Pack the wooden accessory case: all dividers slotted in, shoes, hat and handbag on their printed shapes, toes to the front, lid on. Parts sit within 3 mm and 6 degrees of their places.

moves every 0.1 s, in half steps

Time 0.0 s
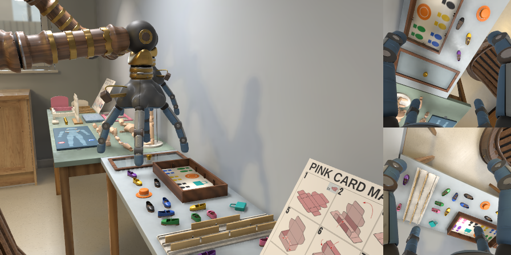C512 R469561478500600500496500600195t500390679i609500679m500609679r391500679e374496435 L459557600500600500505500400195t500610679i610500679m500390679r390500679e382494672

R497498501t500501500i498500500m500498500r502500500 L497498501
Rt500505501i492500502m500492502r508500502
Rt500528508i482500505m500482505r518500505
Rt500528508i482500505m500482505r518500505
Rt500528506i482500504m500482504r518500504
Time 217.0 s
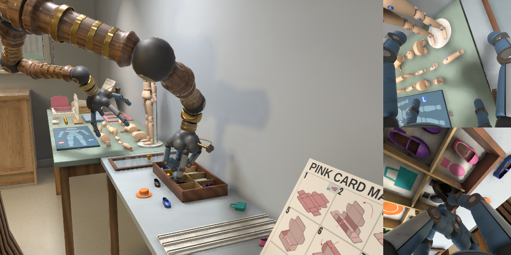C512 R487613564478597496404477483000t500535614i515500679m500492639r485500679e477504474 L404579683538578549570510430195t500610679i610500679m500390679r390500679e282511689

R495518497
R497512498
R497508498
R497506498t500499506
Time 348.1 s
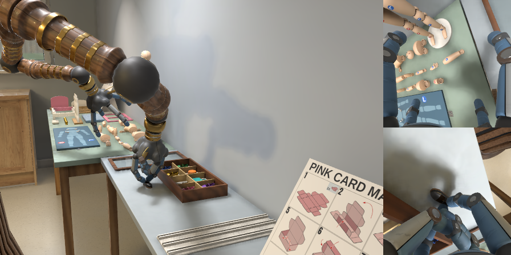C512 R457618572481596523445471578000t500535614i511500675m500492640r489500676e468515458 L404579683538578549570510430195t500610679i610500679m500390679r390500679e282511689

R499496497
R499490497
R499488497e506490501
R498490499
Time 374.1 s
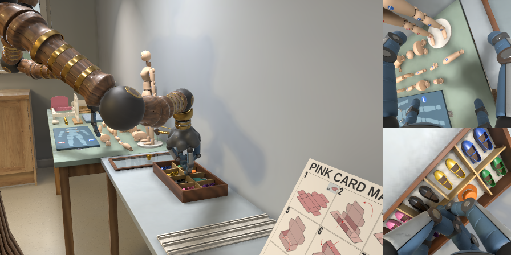C512 R494609576503597526591486540000t500535614i490499660m499492639r481500679e457534459 L404579683538578549570510430195t500610679i610500679m500390679r390500679e282511689

R499506460528496496500
R500504472520498498500t500499507
R500502481513500498500t500499508
R499500490507500500500
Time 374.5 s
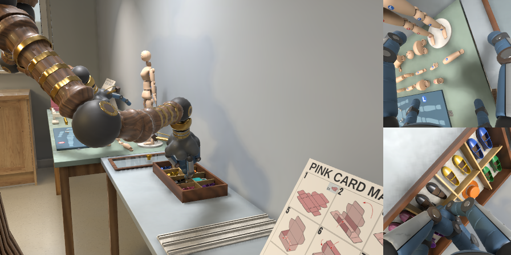C512 R495610570505591541590477538000t500535614i490499660m499492638r481500679e446540447 L404579683538578549570510430195t500610679i610500679m500390679r390500679e282511689

hold
hold
Ri506501507r507500499
Rt500499507i514501511r516500491
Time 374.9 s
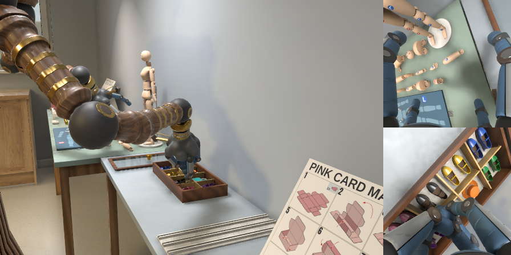C512 R495610570505590542590477538000t500535614i490499660m499492639r481500679e446540446 L404579683538578549570510430195t500610679i610500679m500390679r390500679e282511689

Rt500499506i514501511r516500491
Ri515500510r516500491
Rt500499506i515500508r515500490
Rt500499507i513500506r515500490
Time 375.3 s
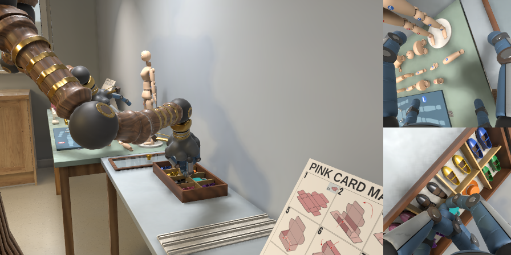C512 R495610570505591542590477538000t500535614i512500675m499492639r495500672e446540446 L404579683538578549570510430195t500610679i610500679m500390679r390500679e282511689

Rr514500489
Rt500499508r513500489
Rr513500488
Rr512500487
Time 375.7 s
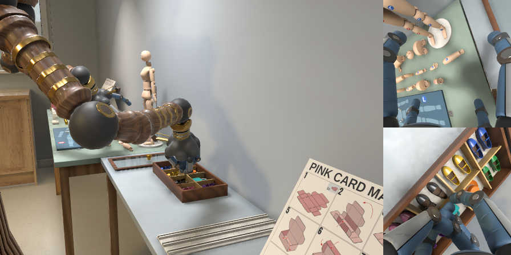C512 R495610570505591542590477538000t500535614i520500679m500492639r508500661e446540446 L404579683538578549570510430195t500610679i610500679m500390679r390500679e282511689

Rt500499506r512500487
Rr512500487
R499500497
R498506496t500499507
R496514495r512500487
R498520496t500499508
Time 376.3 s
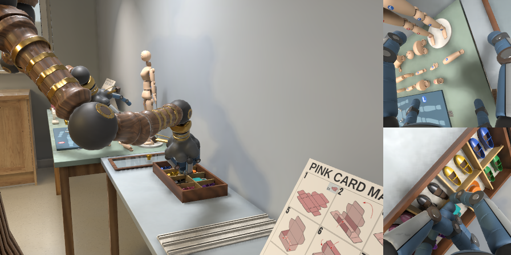C512 R494612569505591542590477538000t500535614i520500679m500492639r509500660e445541446 L404579683538578549570510430195t500610679i610500679m500390679r390500679e282511689

R499524497
R501518498
R501510498
R501504498t500499507
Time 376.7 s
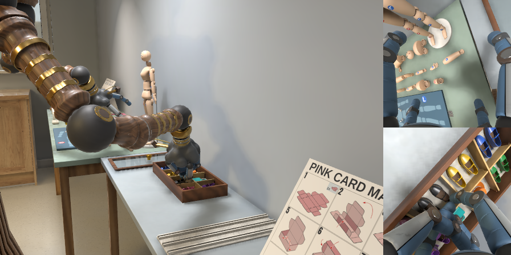C512 R495616569505591542590477538000t500535614i520500679m500492639r509500660e444542447 L404579683538578549570510430195t500610679i610500679m500390679r390500679e282511689

Rt500499506
R500500496
R501500494t500499507
R501498494t500499508
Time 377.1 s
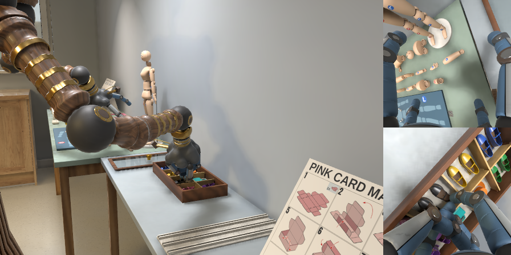C512 R495616569505590542590477538000t500535614i520500679m500492639r509500660e444542447 L404579683538578549570510430195t500610679i610500679m500390679r390500679e282511689

R501496494i499500500
R498492496i498500500
R497488498t500499508i497500499
R497482498i499500500e510488499
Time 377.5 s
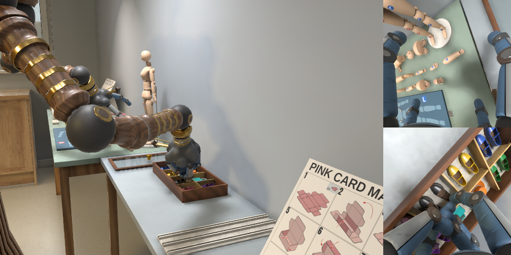C512 R495615569505591542590477538000t500535614i519500679m500492639r509500660e444542446 L404579683538578549570510430195t500610679i610500679m500390679r390500679e282511689

R497480498t500499507
R497486498t500499506i501500500
hold
Rt500499507
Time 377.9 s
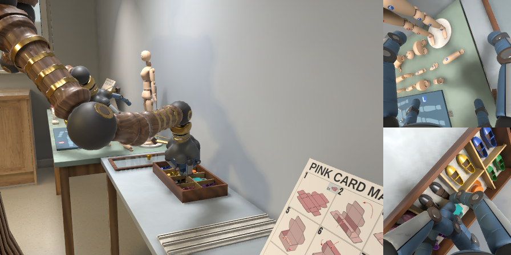C512 R495612568505591542590477538000t500535614i520500679m500492638r509499660e445540445 L404579683538578549570510430195t500610679i610500679m500390679r390500679e282511689

Rt500499508
Ri493500499r494501507
Ri484500491r486501511
Rt500499508r486500511
Ri484500491r485500510
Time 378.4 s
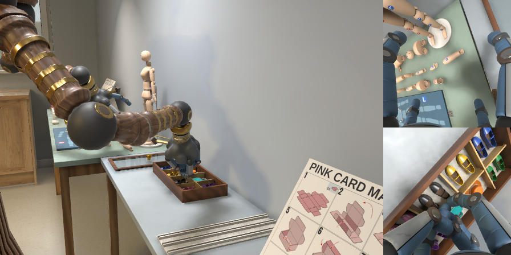C512 R495612568505591542590477538000t500535614i512500676m500492640r498500670e445540445 L404579683538578549570510430195t500610679i610500679m500390679r390500679e282511689

Rt500499506i485500490r486500508
Ri485500490r487500506
Ri486500489r492500503
Ri487500488
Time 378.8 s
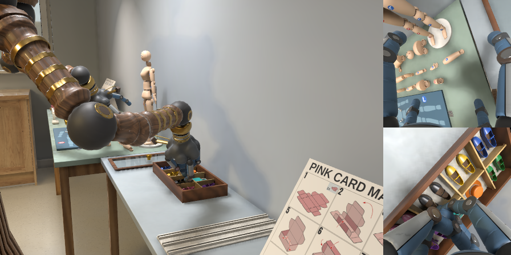C512 R495612568505591542590477538000t500535614i494500663m500492640r481500679e445540445 L404579683538578549570510430195t500610679i610500679m500390679r390500679e282511689

Rt500499507i487500488
Rt500500508i488500488
Ri488500487r499500500
Ri488500487
hold
R499498497t500499506r498500500
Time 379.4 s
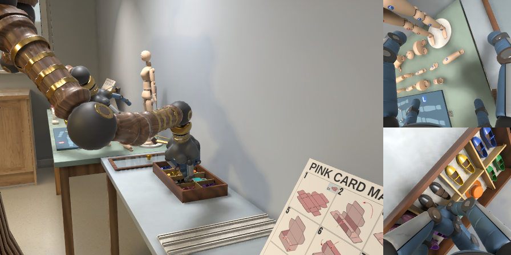C512 R495612568505591542590477538000t500535614i491500660m499492639r480500679e445540446 L404579683538578549570510430195t500610679i610500679m500390679r390500679e282511689

R499490497r498500501
R497482498497500501500
R487484499487500502500t500499507r500500501
R477490500476498504500
